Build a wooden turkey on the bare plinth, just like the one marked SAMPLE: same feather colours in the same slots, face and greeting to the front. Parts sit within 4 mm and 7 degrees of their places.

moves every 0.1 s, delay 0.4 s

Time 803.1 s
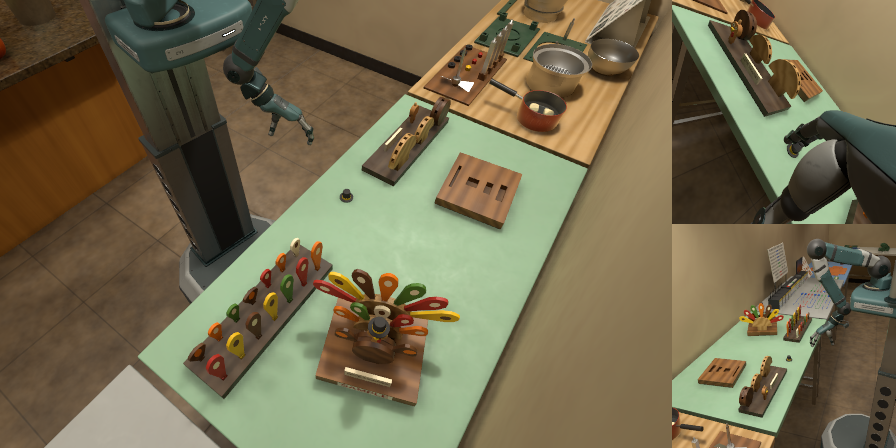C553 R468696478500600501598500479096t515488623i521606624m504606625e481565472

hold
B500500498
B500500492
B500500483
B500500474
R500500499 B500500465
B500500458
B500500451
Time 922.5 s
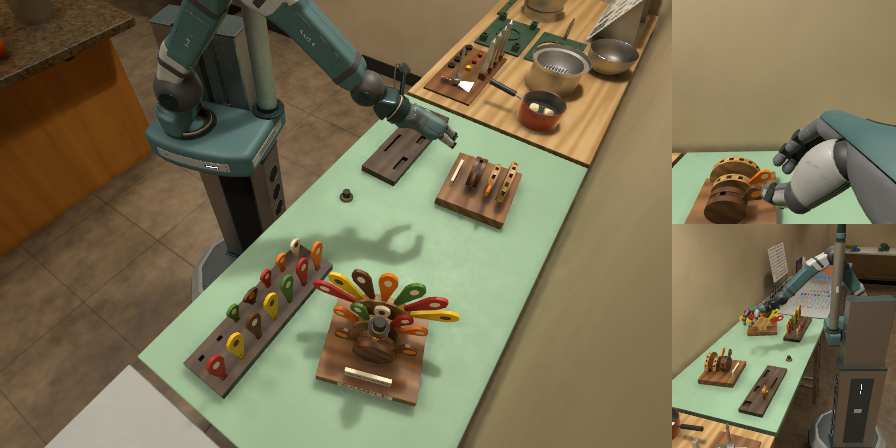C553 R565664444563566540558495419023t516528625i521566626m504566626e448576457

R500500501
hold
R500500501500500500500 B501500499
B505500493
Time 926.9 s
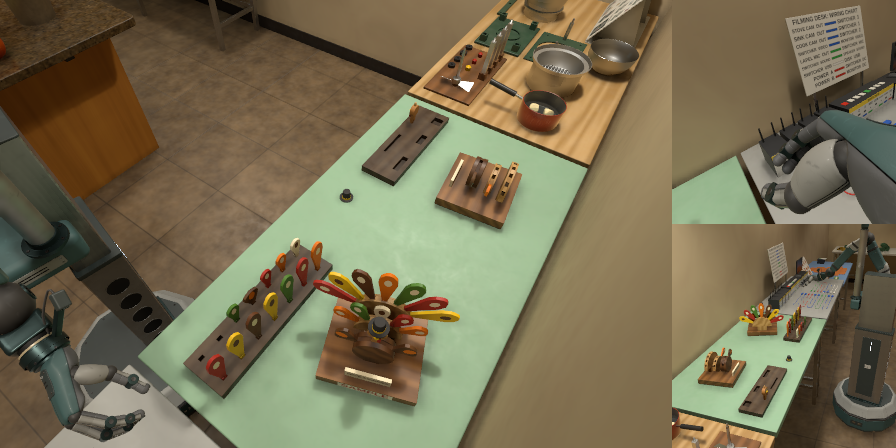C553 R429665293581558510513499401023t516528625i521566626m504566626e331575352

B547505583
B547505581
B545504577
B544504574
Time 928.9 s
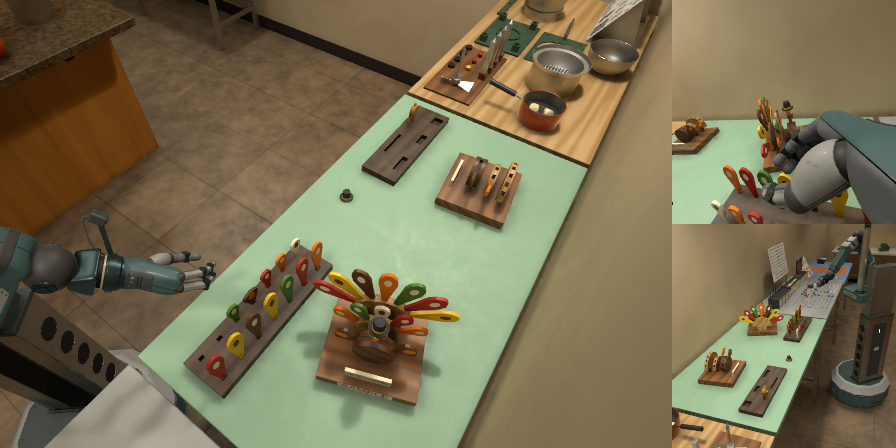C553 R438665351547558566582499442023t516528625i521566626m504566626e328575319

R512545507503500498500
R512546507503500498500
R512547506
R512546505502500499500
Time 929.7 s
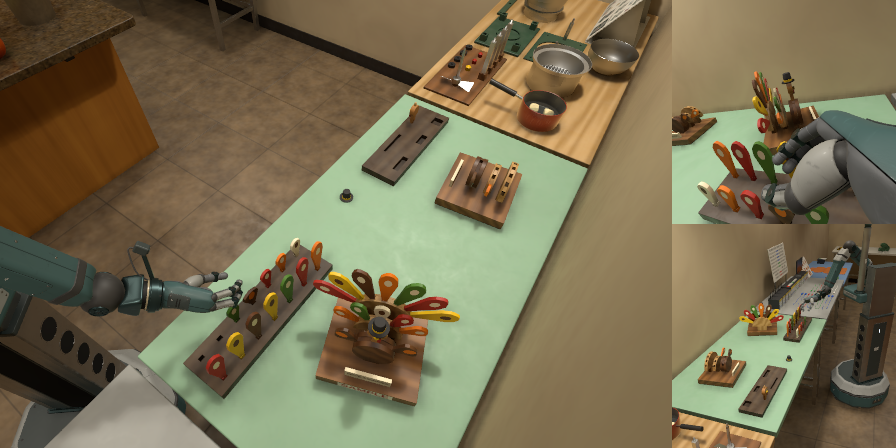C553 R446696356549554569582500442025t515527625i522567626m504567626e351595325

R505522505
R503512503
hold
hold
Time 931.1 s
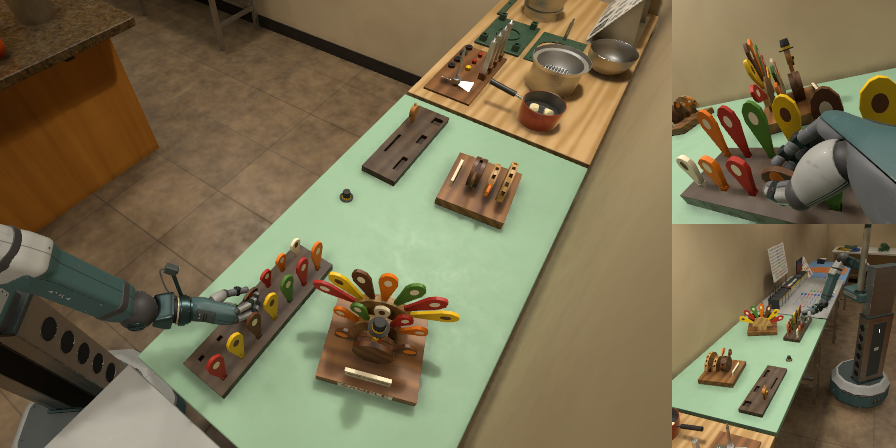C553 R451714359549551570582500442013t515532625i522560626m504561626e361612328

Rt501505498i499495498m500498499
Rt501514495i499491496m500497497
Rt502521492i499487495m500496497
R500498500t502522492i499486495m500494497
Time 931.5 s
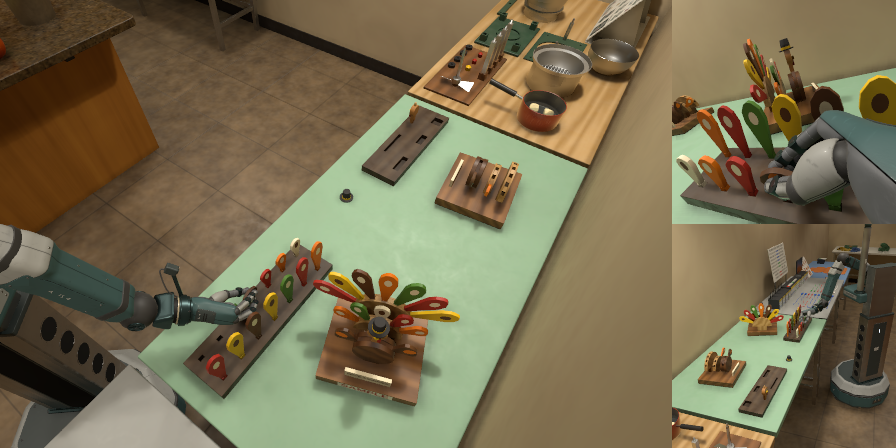C553 R451714359549551570582500442005t515535625i521554626m504555626e361612328

R500494500i499486494
R500489500i499485494
R499485500
R499482500500500500500
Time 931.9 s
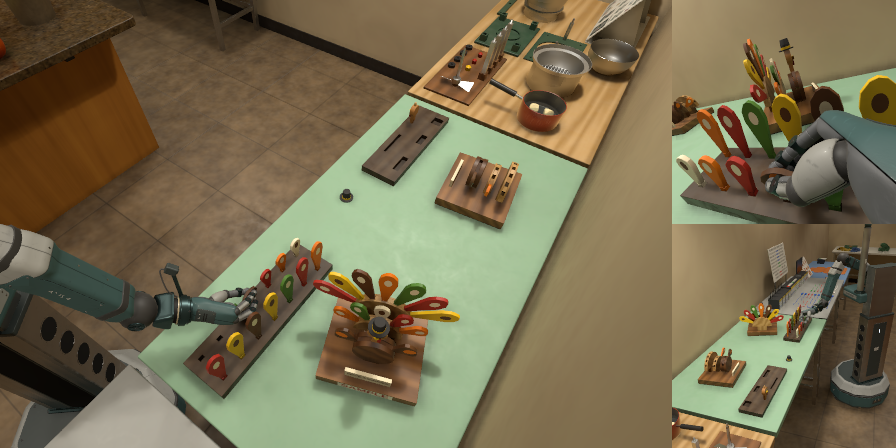C553 R451714359549551570582500442003t515536624i521553626m504555625e361612328

R500479500
R500483500
hold
R500498500
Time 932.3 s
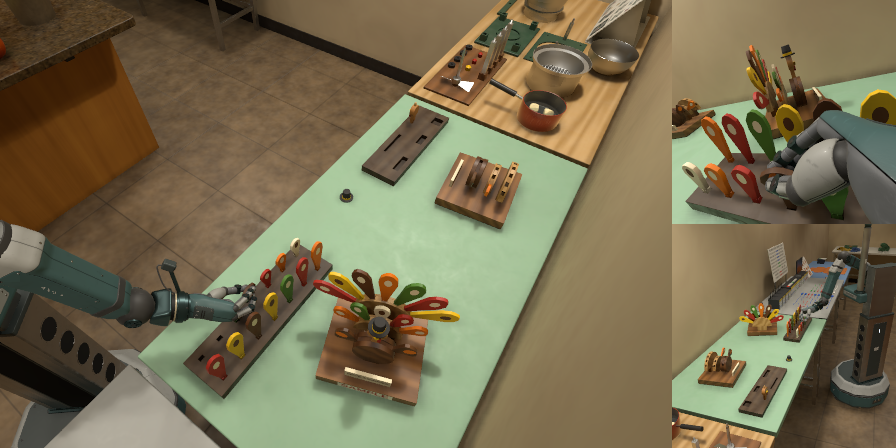C553 R451708359550551570582500442003t515536624i523553626m504556626e359607328

hold
hold
Rt504520493i497490496
hold
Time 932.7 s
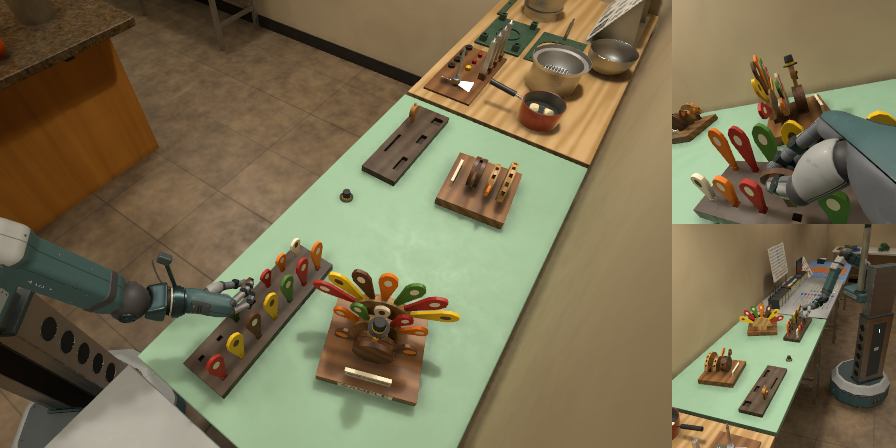C553 R451704359550551570582500442003t515536624i523553626m504556626e357604327

hold
Ri499488495
hold
Ri499489496
hold
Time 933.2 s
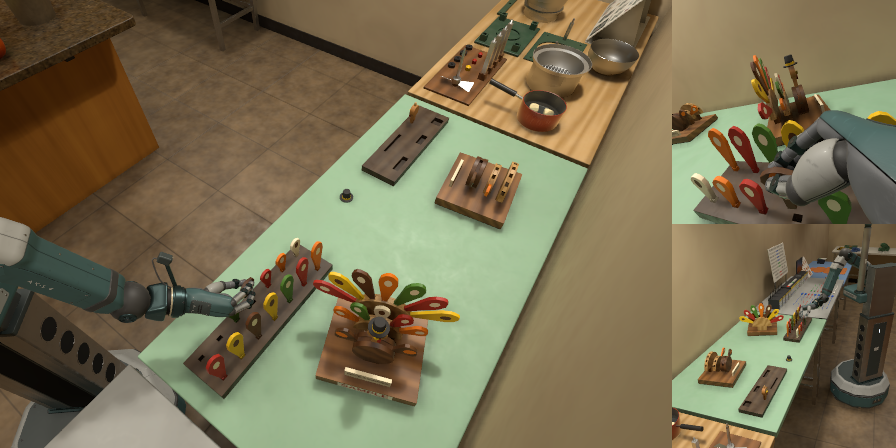C553 R451704359550551570582500442003t515537624i521554626m504555626e357604327

hold
hold
R499491499495498500500
R499483498490496501500
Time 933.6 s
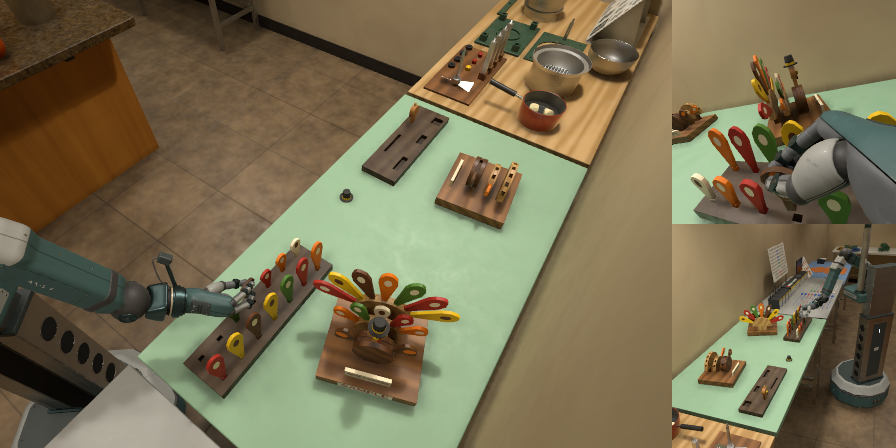C553 R451704359550551570582500442003t516537624i521555627m504556626e357604327

R498481496487495502500
R498485496485493502500
R499488496483492502500
R499488496483492503500
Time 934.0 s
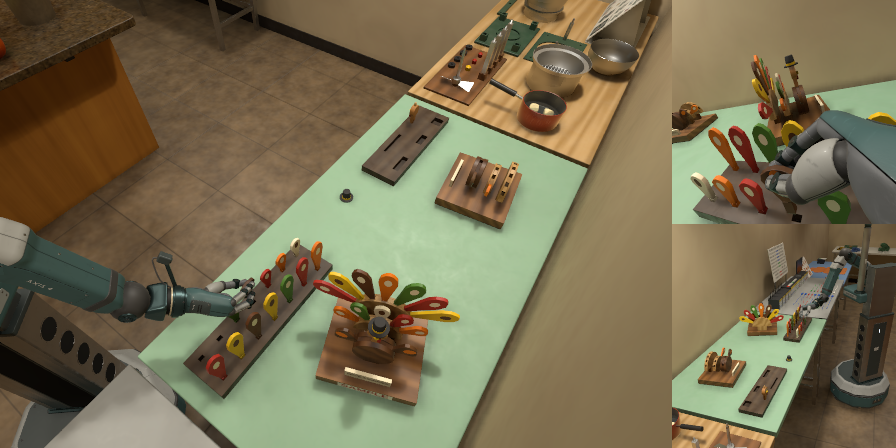C553 R451701359548555569583497444002t516538624i521556627m504555626e355600326

R498488496484492503500
R498489496484491503500
R498490496484491503500
R498490496484490503500
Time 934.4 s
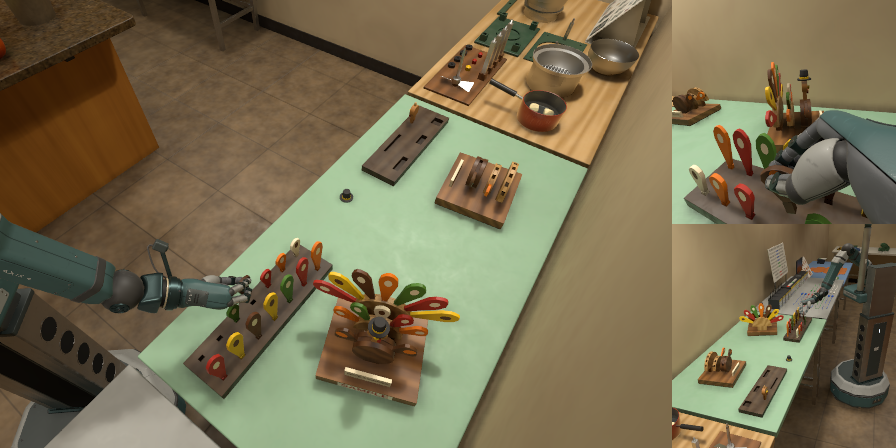C553 R450696357540571559588488454002t516538624i521556627m504555626e350594325

R498490496485490503500
R499490497485490503500
R499490497485489503500
R498491497486489503500
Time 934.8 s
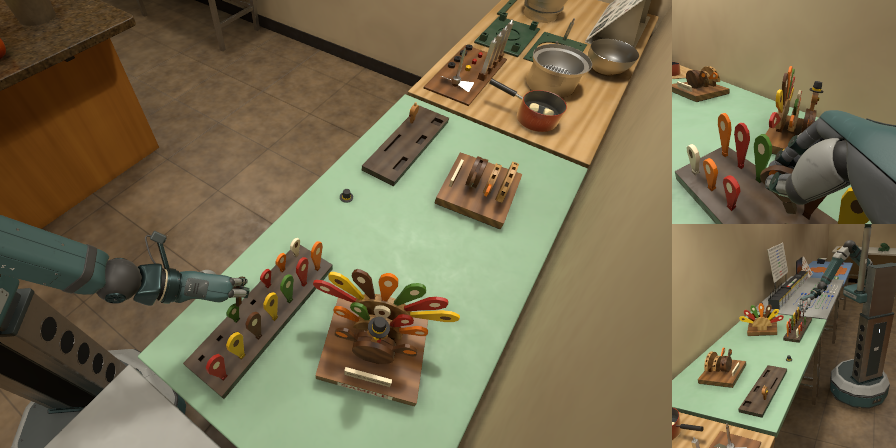C553 R449692355529584545594483470002t516538624i521556627m504555626e347589323

R498491497486489503500
R498491497486488503500
R498491497486488503500
R498492497487488504500
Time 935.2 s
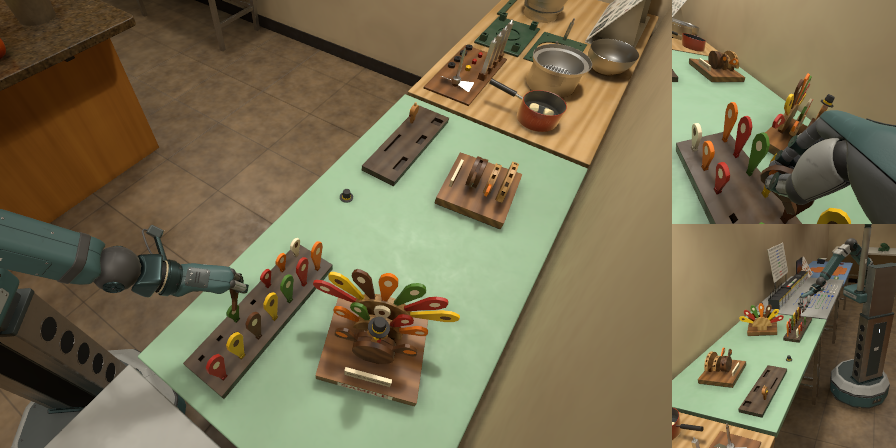C553 R448688352520594528598483489002t516538624i521556627m504555626e344587323

R498492497488489503500
R498493497490490502500
hold
R499499500498498501500
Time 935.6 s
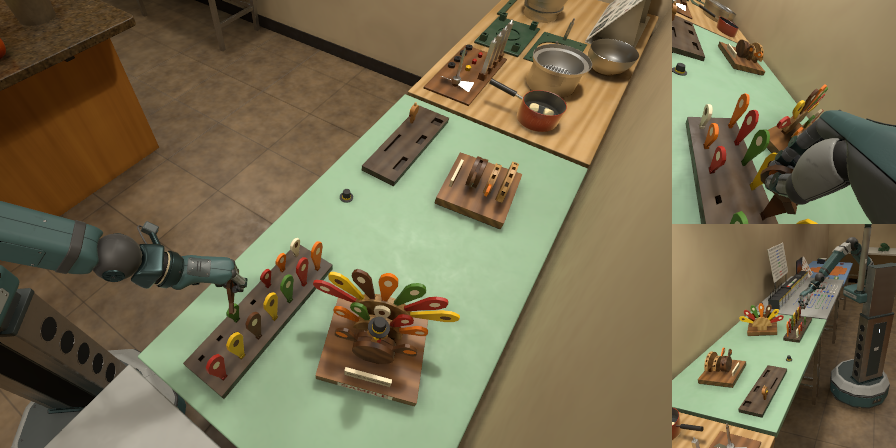C553 R447685350512599511599487510002t516538624i521556627m504555626e343586322

R500500500500500501500
hold
hold
hold
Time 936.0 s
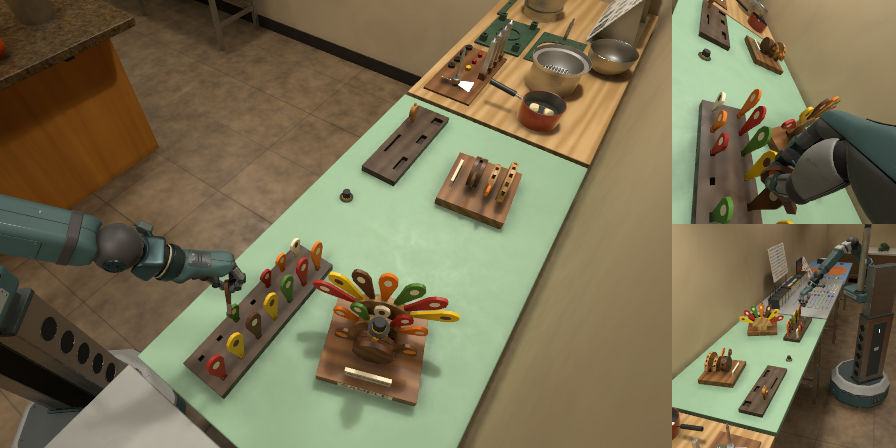C553 R446683349509600501597491522002t516538624i521556627m504555626e342585322

B497500497
B491500491
B483500485
B477500479
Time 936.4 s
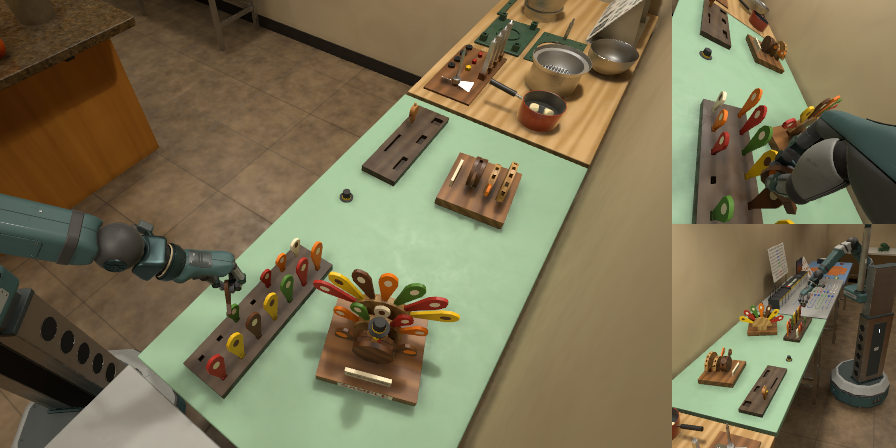C553 R446683349508600501597492522002t516538624i521556627m504555626e342585322

B471501474
B464501467
R499500499 B458501463
B453502458
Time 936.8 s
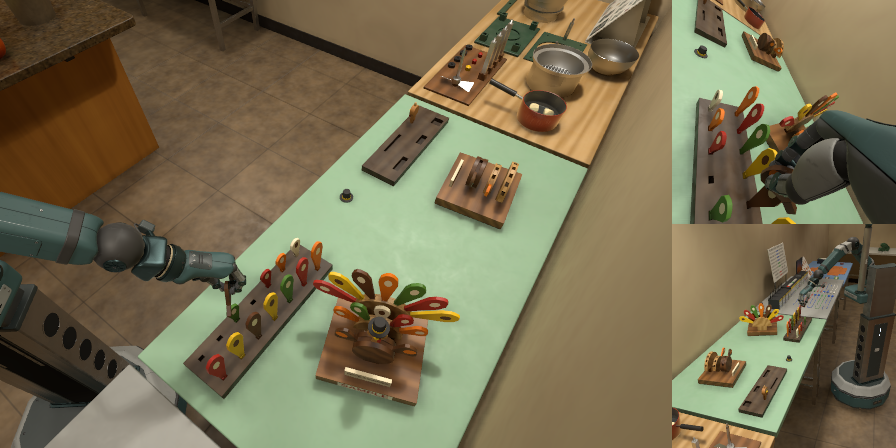C553 R447683349508600501598492518002t516538624i521556627m504555626e342585326

R500499500 B448502451
B443503448
R500500500 B439503443
B436503441
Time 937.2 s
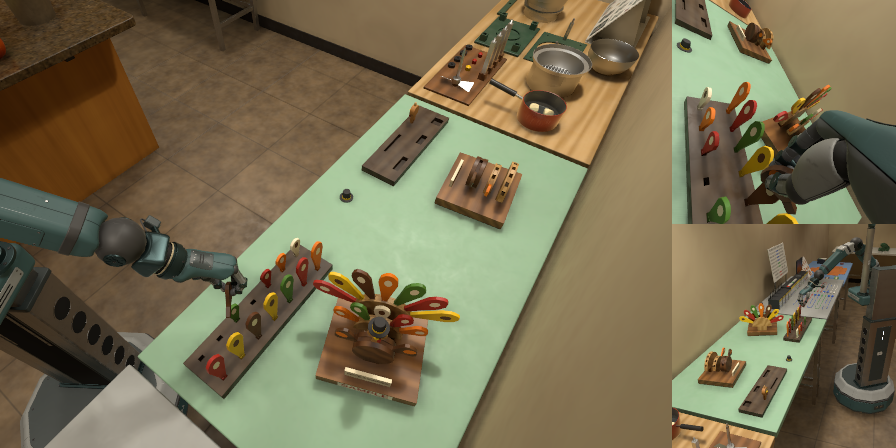C553 R448683347508600500599492507002t516538624i521556627m504555626e341585337

R500500499 B432504438
B430504435
R500500499500500500500 B428505433
B427505432
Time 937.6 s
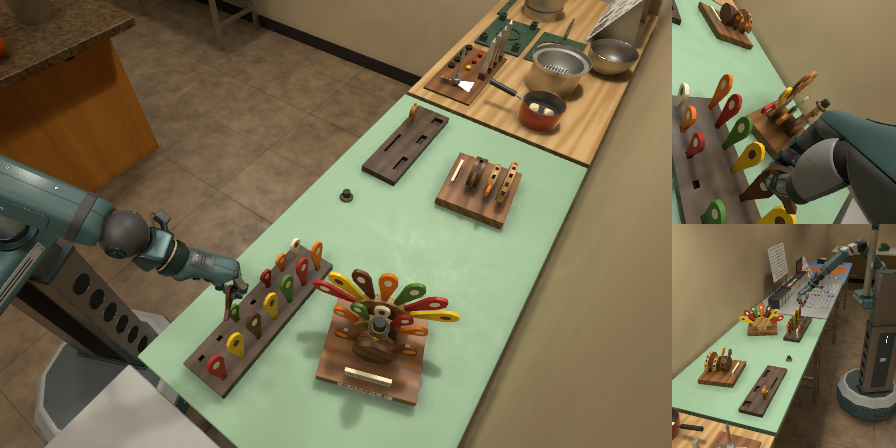C553 R449683346508600499599492490002t516538624i521556627m504555626e342585354

B426505433
B426505434
B427505433
B429505435
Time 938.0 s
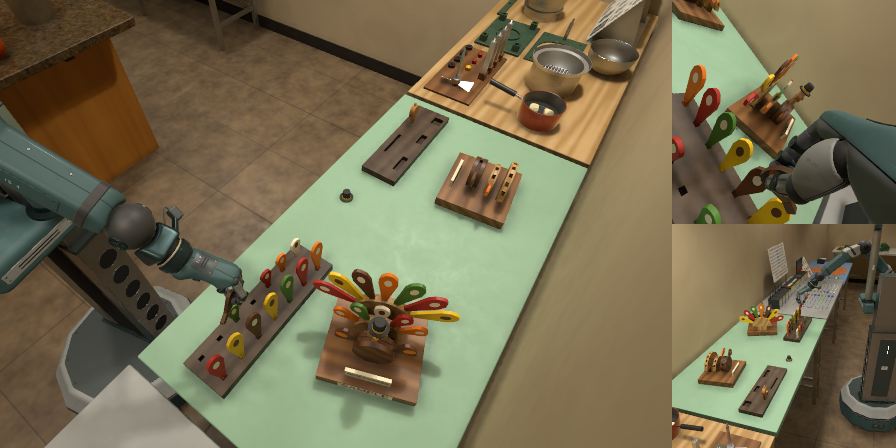C553 R450683343507600497595492470002t516538624i521556627m504555626e347585372

B430504437
B433504440
B437504441
R499500499 B440504444
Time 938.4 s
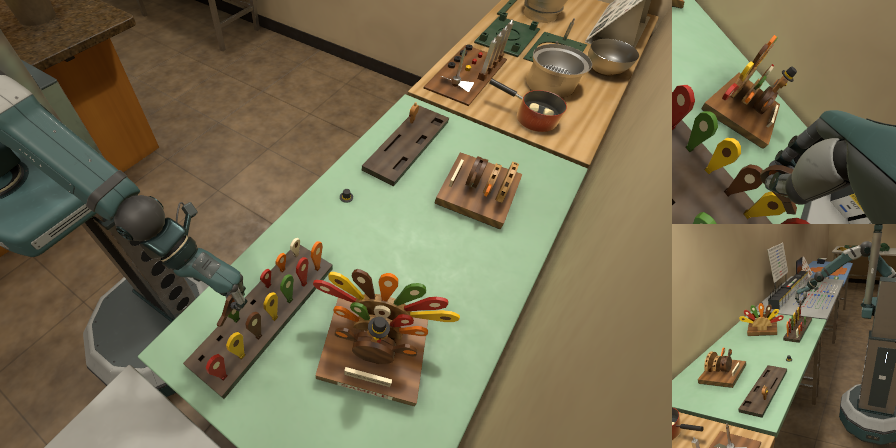C553 R451683341507600495587492452002t516538624i521556627m504555626e356585390

B445503450
B449503455
R500500500 B454503459
B460502465
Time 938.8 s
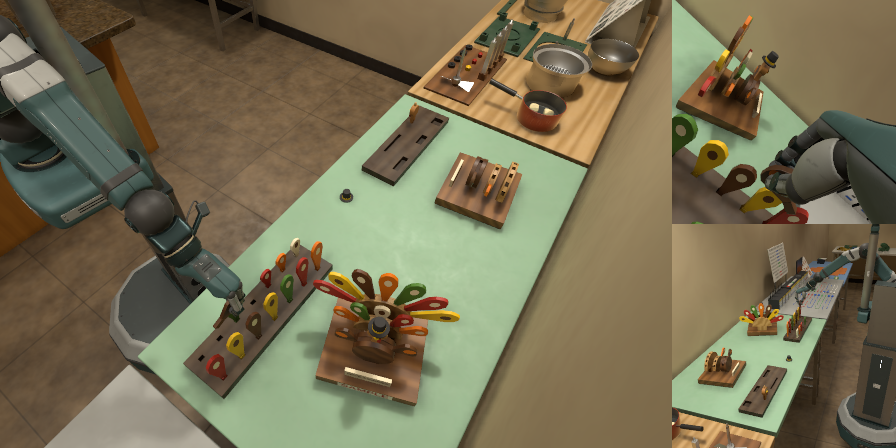C553 R451683338506600494577492437002t516538624i521556627m504555626e366585404

B467502472
R500500500 B473501477
B479501483
R501500500 B485501489
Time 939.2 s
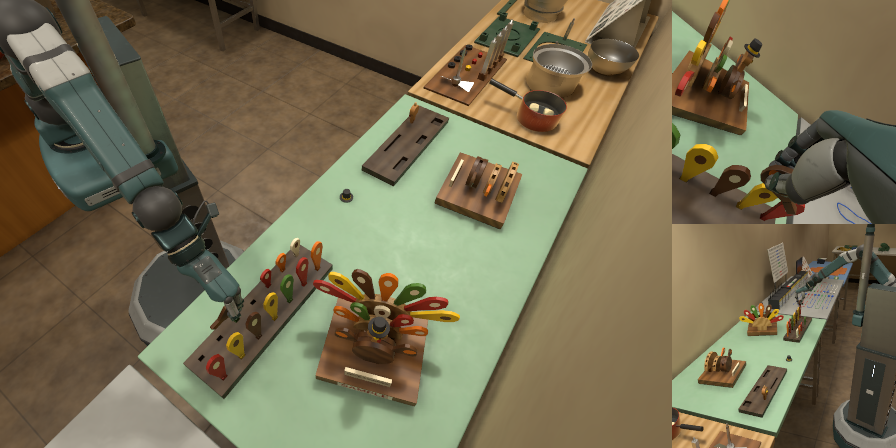C553 R451683337505600494568492427002t516538624i521556627m504555626e376585413

R500499500 B492501495
B497501499
B495501501
B488501502
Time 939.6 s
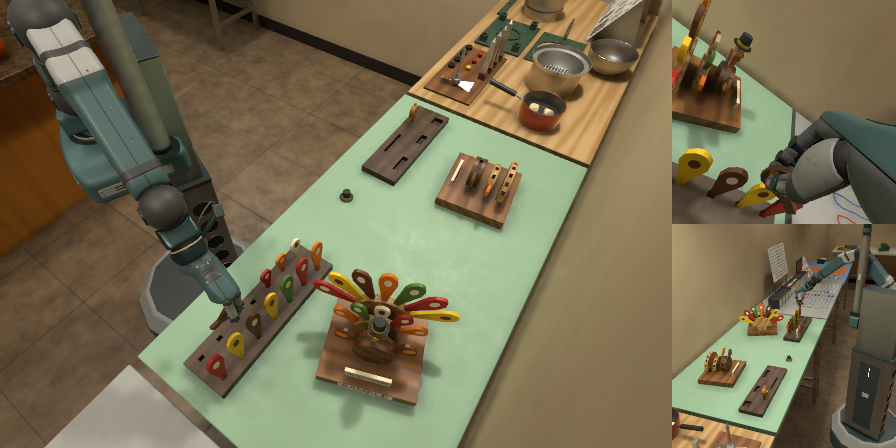C553 R452683336505600493564492423002t516538624i521556627m504555626e381585417

B479501506
B472500512
B466500518
B460500520
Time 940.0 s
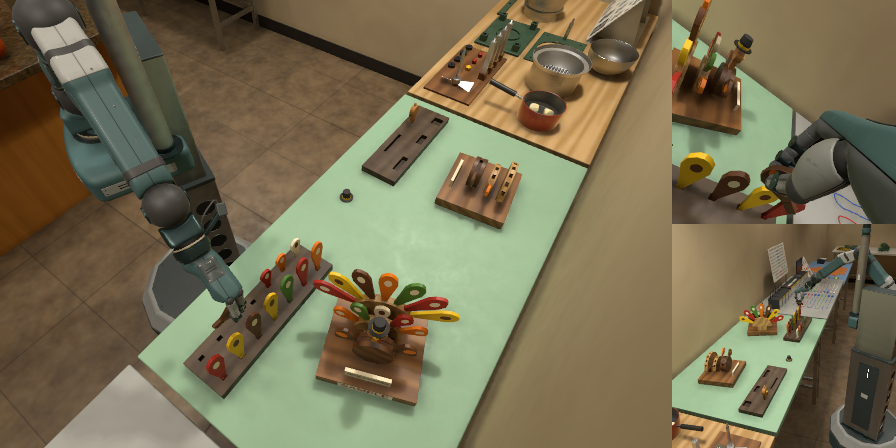C553 R454683338505600494563492423002t516538624i521556627m504555626e383585419

B454499522
R501500501 B449498525
B444498525
R501500501 B439498524
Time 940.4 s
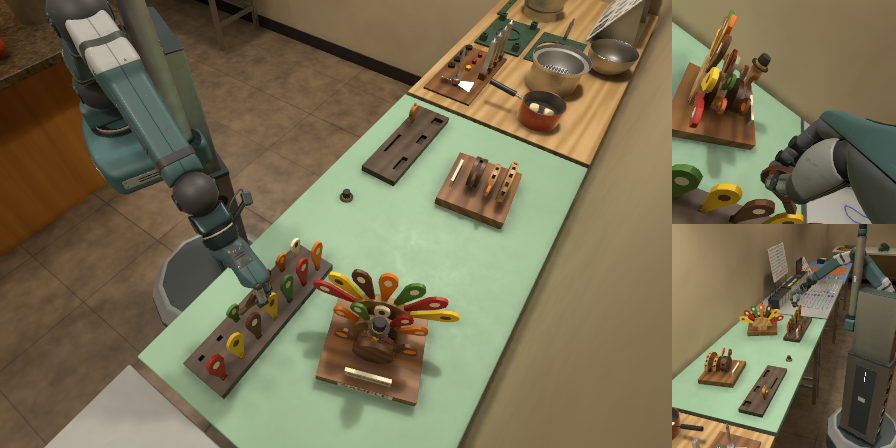C553 R469683347505600494565492424002t516538624i521556627m504555626e396585427

B436498525
B432497526
B430497526
B428497524
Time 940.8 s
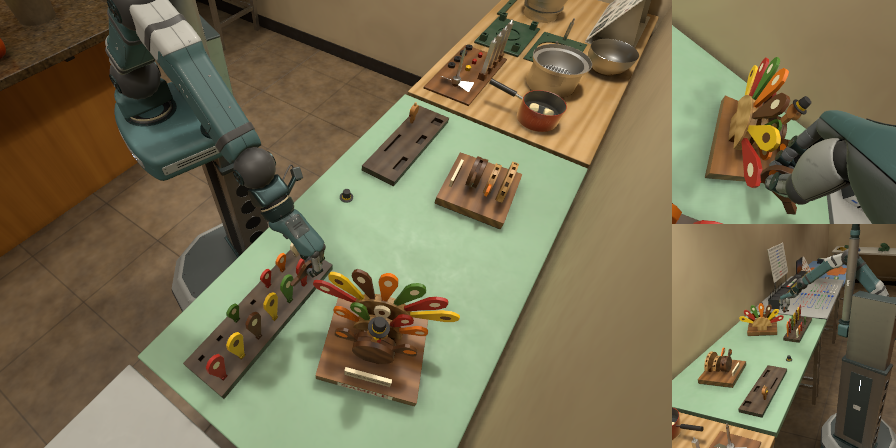C553 R496683367505600494569492429002t516538624i521556627m504555626e419585442

B427497523
B426497522
B427497521
B427497521
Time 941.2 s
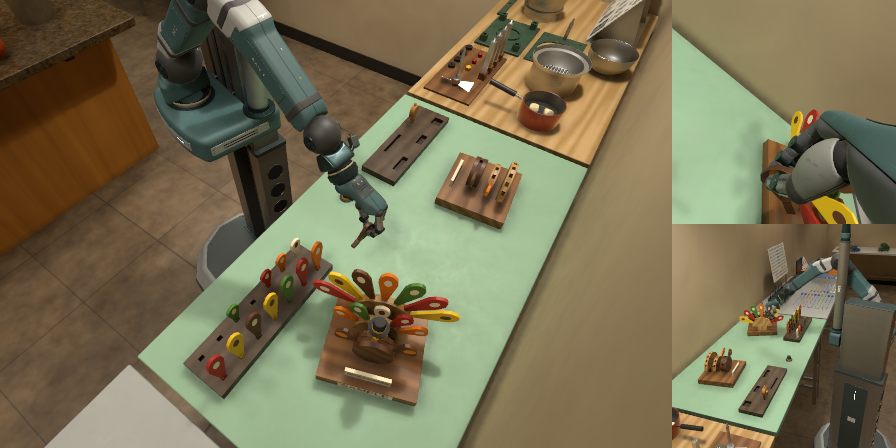C553 R529683394506600494575492434002t516538624i521556627m504555626e446585463

B429497520
B431498519
R499500500 B435498517
R498499499 B438498517
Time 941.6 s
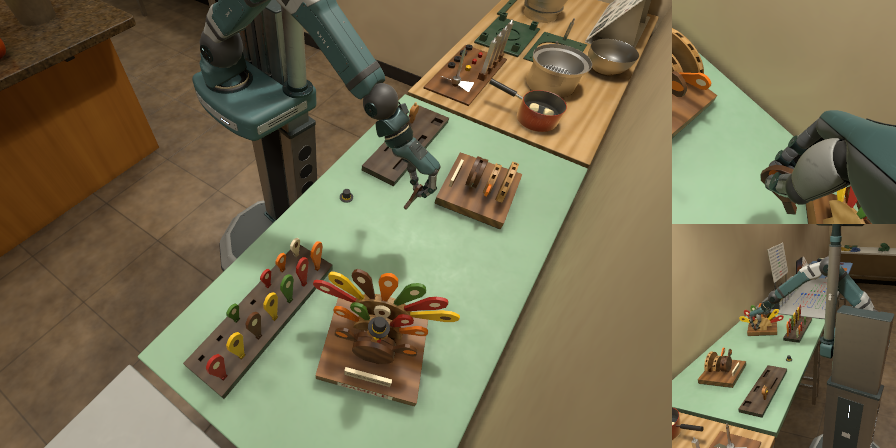C553 R560683424506600495579492440002t516538624i521556627m504555626e473585486

B443498516
B447498515
B452499513
B457499510
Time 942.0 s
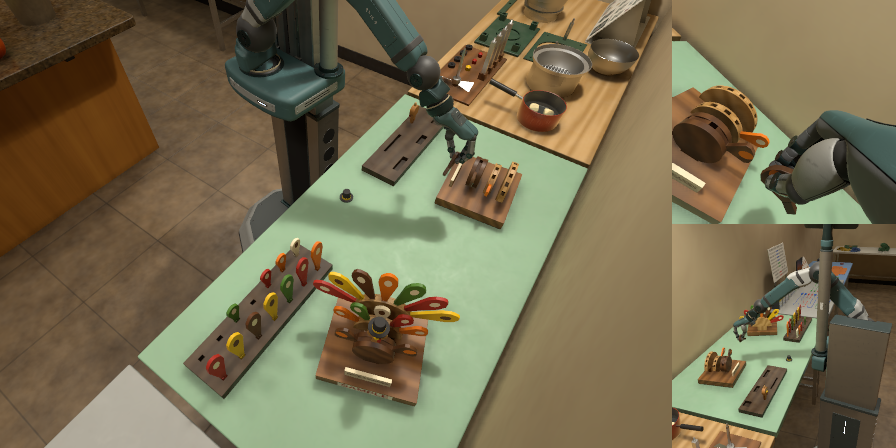C553 R586683452506600495583492444002t516538624i521556627m504555626e495585509

B464499510
B471499508
B477499505
R499500499 B484499503
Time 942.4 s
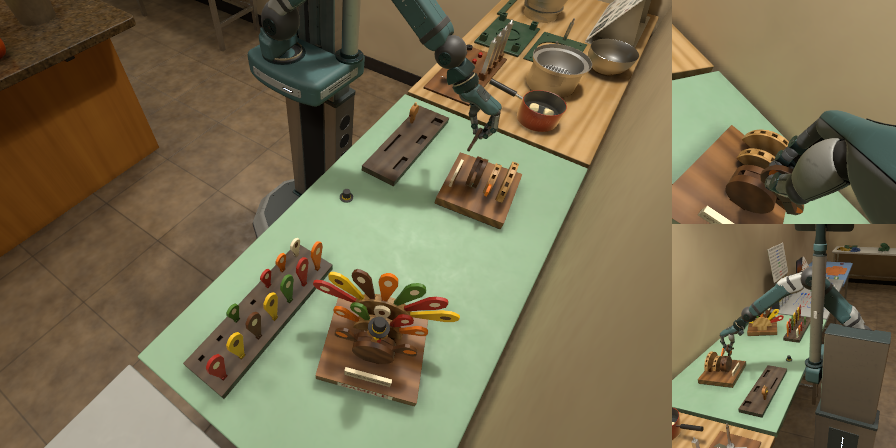C553 R604683474506600495585492448002t516538624i521556627m504555626e511585527

B491499501
hold
hold
hold
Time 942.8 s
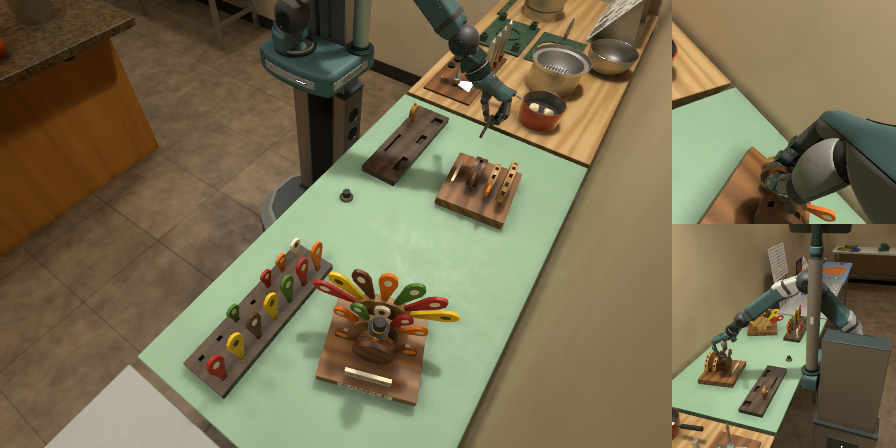C553 R613683485506600495586492450002t516538624i521556627m504555626e518585536

hold
R507509501500500499500 B500500500
R514520500500500498500
R515529495500501497500
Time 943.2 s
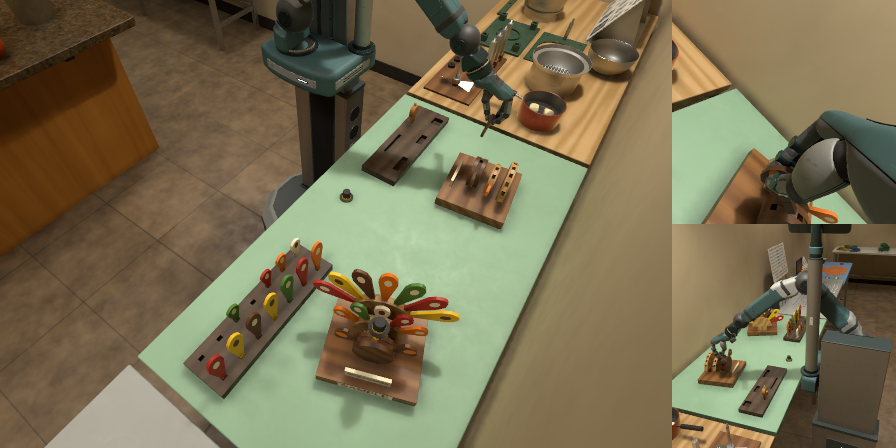C553 R613683485507600496586492450002t516538624i521556627m504555626e518585536

R512532491499501497500
R505521494
R501507498
hold
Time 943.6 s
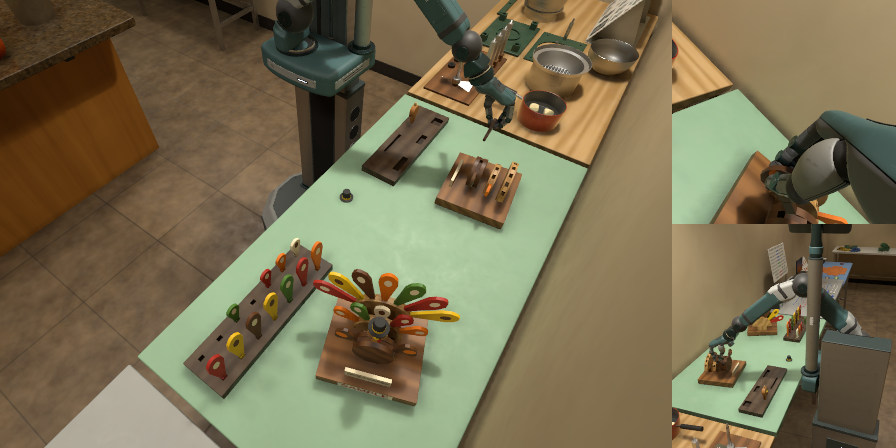C553 R617690484509600496586490449002t516538624i521556627m504555626e523590534

R499500500
B501500501
B507500505
B516500512
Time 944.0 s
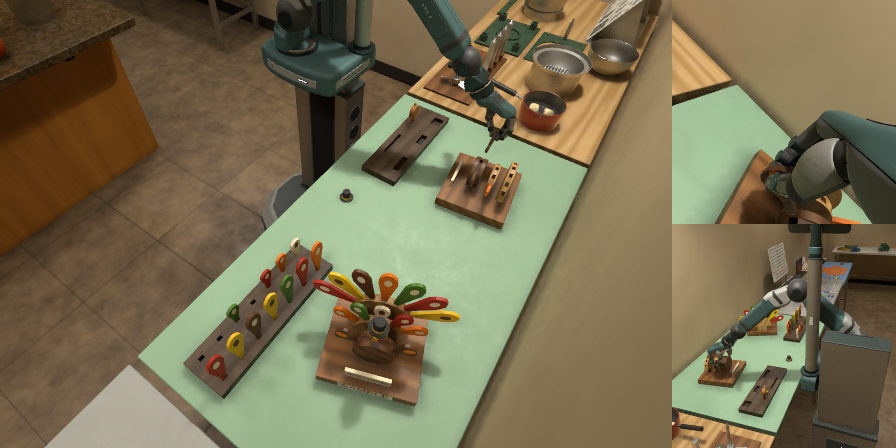C553 R619695482510599495585488449002t516538624i521556627m504555626e526594532

B520500517
B514500515
B509500515
B512500521
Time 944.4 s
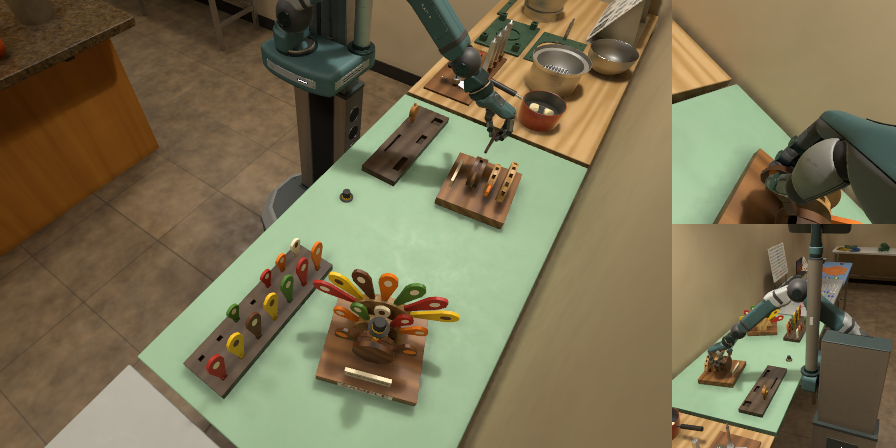C553 R618696481510599495586488450002t516538624i521556627m504555626e524594530

R500499501 B517501528
B516501526
R500500500
hold
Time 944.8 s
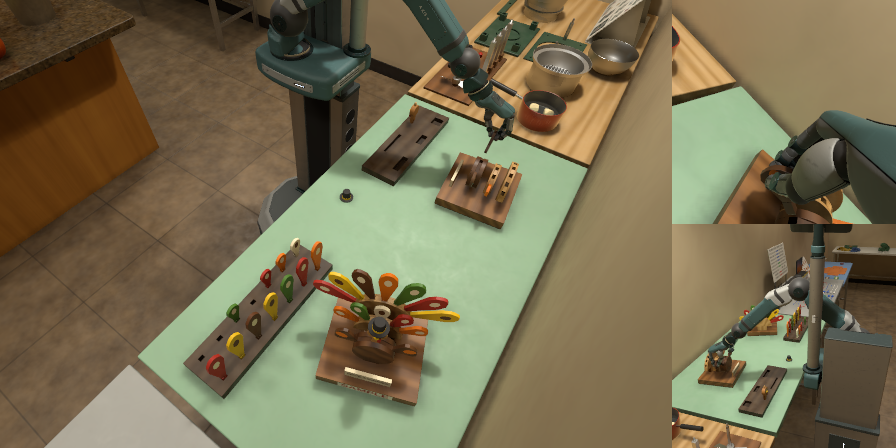C553 R619696484510599495588488454002t516538624i521556627m504555626e523594528

R501500501
hold
hold
hold
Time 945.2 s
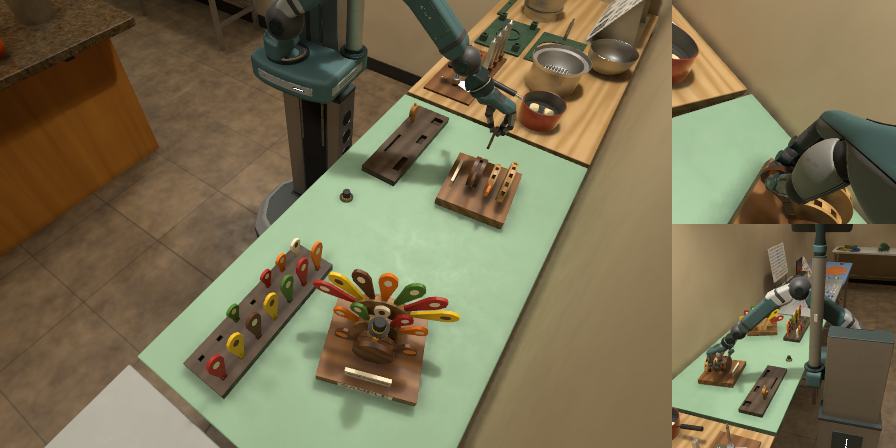C553 R621696488511599496590488458002t516538624i521556627m504555626e523594527

hold
hold
R496504493499500500500
R492508487498501500500
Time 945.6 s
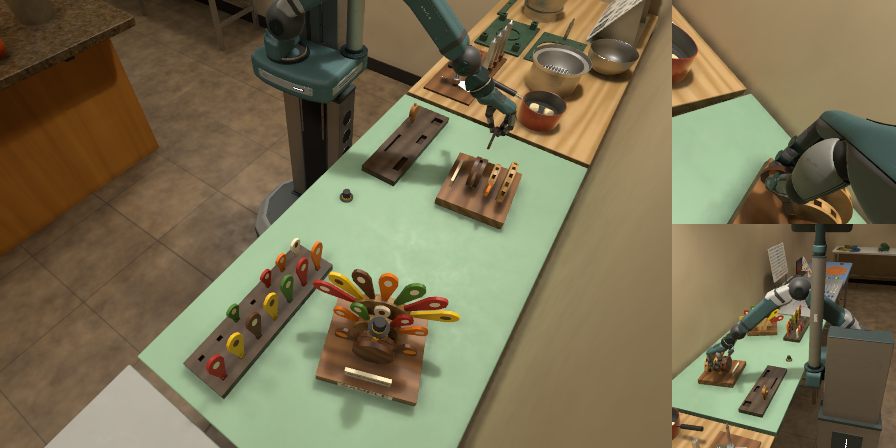C553 R620695487511599496590488458002t516538624i521556627m504555626e523594527

R492509486
R493506488499501500500
R496503493499500501500
R498501497
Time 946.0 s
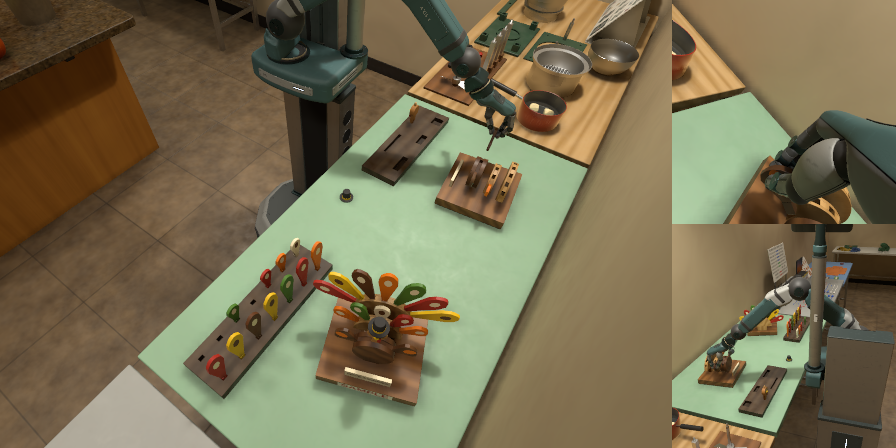C553 R619697484511599494590488458002t516538624i521556627m504555626e523595526

hold
hold
hold
R499500499
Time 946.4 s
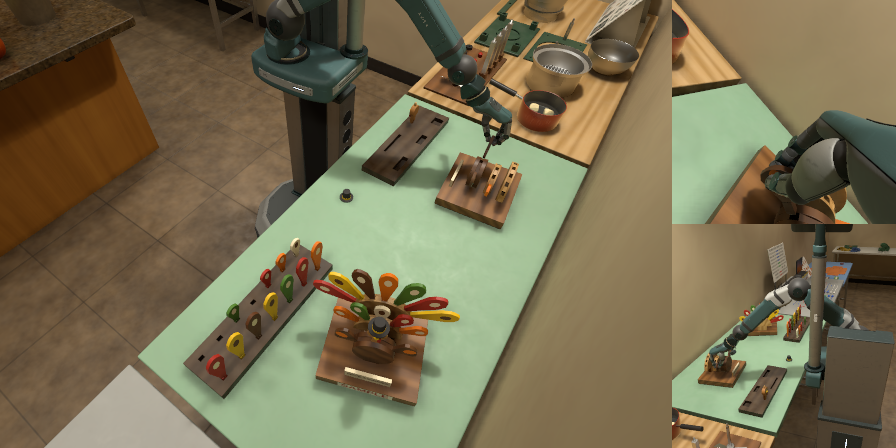C553 R617699481510599493590488457002t516538624i521556627m504555626e523595524

R499501498
R499501498
R499501498500500499500
R498501498
R498502497500500500500
R498502497500500500500
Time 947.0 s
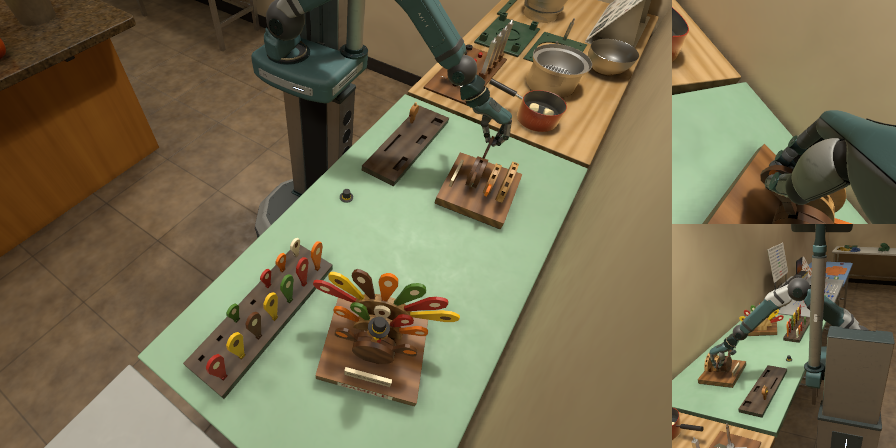C553 R617699480510599493590488457002t516538624i521556627m504555626e523596524

R498502497
R498502496
R497502496500501500500
R497502496
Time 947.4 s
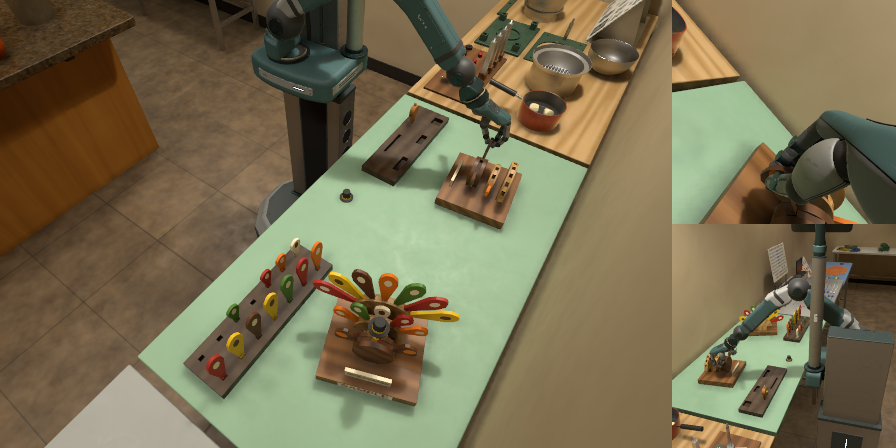C553 R616700479510599492589488457002t516538624i521556627m504555626e523596523

R498503496499500500500
R498503496
R498502496
R498502496500501500500
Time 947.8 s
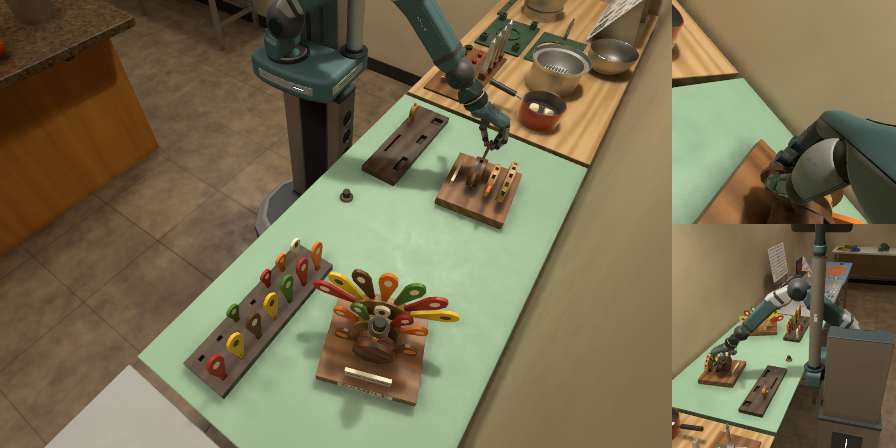C553 R615701477510599492589487456002t516538624i521556627m504555626e522596523

R498502497
R498501498
R500500500
hold
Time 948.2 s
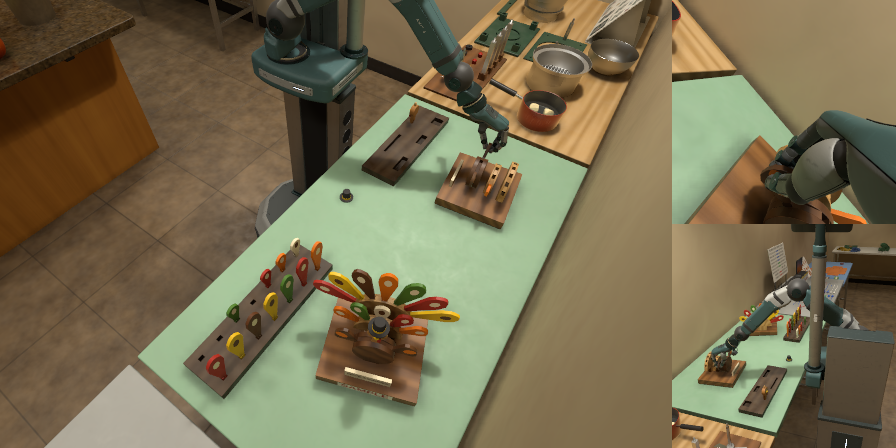C553 R614702476510599491589487456002t516538624i521556627m504555625e523597522

hold
hold
hold
hold
